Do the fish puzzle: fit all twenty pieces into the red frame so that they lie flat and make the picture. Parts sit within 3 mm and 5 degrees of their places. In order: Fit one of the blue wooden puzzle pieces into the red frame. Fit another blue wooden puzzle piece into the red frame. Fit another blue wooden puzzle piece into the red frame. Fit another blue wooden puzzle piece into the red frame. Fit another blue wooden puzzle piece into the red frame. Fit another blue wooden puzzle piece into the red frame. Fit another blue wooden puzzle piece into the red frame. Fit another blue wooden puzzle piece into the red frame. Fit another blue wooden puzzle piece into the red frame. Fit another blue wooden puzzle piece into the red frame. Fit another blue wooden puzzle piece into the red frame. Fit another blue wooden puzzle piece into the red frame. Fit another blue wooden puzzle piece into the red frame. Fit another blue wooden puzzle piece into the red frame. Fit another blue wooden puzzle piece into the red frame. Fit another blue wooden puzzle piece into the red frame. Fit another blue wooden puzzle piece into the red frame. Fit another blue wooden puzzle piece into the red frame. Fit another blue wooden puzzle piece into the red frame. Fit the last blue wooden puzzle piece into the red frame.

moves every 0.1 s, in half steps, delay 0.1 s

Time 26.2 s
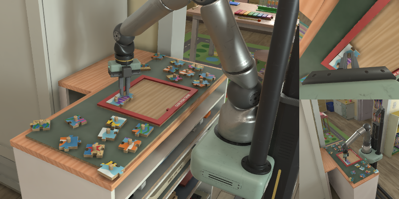C528 R480652555500600500595501531011e539544508

R500500500
hold
R500500500500500500519
hold
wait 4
R500484496
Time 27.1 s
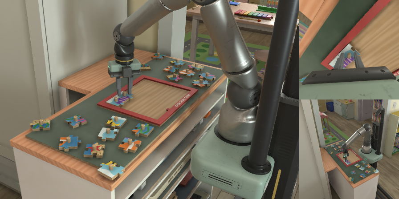C528 R480652555500600500595501531030e539544508

R499468490500496500500
R496464474500490500500
R493470454500484500500
R492480430500476500500
R489490413500470500500
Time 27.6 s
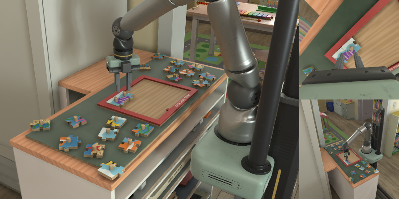C528 R479645549499600500592501538030e545541507

R486496401500468500500e521496477
R488498397500468500500
R488500395500466500500
R486500395500466500500
R486502395500468498500
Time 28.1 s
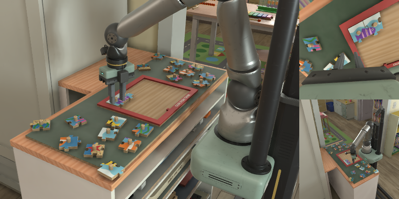C528 R475644519499600500574501567030e552539500

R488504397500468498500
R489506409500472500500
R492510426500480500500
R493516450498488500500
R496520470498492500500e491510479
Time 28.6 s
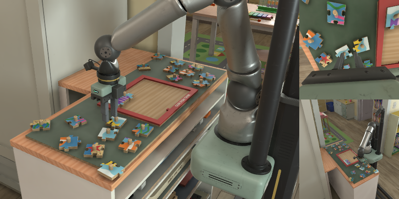C528 R472645496500600501556499583030e550541494

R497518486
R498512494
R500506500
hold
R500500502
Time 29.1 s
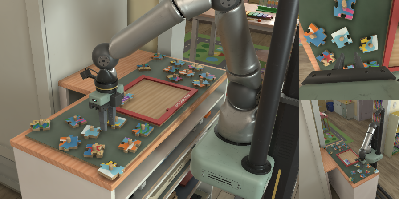C528 R471649492500600500553500585030e549543491

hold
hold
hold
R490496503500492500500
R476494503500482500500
